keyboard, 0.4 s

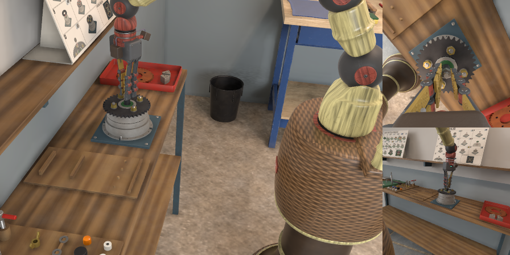R -167 654 1211, 0 100 0, -77 0 64, 18. Base. Camera 800, 3 54 84, 100 -6 0

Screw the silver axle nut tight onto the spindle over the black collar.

> d1 f1 s1 e48 x6
